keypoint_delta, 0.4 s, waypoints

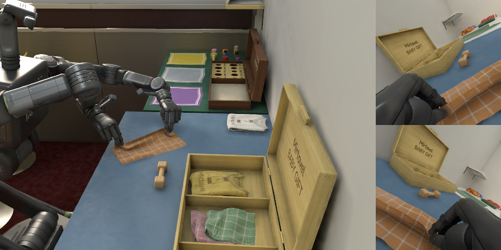R -275 727 1224, 41 86 -29, 47 -47 -75, 0, tips 17 41 125, 24 47 125, 6 43 123, -10 43 56, -22 42 51. L -90 728 1331, 5 86 -50, -42 48 77, 0, tips 17 -41 125, 25 -49 125, 6 -43 123, -10 -43 56, -22 -42 51. Base. Camera 1561, -1 47 88, 100 1 0

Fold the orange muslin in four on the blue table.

R499503502501499498501498498t503533483i494485492m498488492r500500500l501499501 L499502502501500499501500499t502467482i493516492m498512492r500500500l501501501 B500500500
